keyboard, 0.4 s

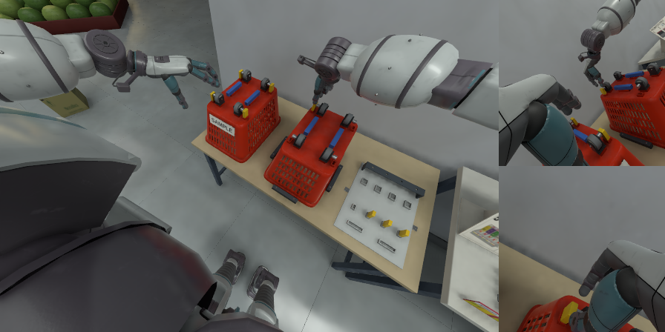R 307 492 625, 1 100 4, 64 -3 77, 15, tips 22 33 153, 23 84 155, 9 54 93. L -179 392 517, 40 91 14, -85 42 -32, 119, tips 21 14 152, 30 -130 154, 6 -130 154. Base. Camera 809, 0 87 49, 100 0 0

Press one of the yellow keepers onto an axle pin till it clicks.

R> f4 w1 x8 thumb 0 3 0 index 1 -4 0
